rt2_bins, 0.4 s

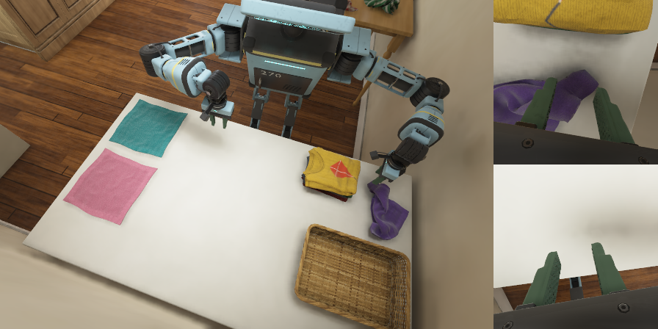R 427 -206 186, 0 -1 -100, -3 -100 1, 37. L 460 473 110, 1 0 -100, -96 28 -1, 43. Base. Camera 988 -1 969, -46 -6 -88, -23 97 5

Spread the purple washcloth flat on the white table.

0 128 128 128 128 128 128 169 120 137 124 126 128 163 154 128 128 128
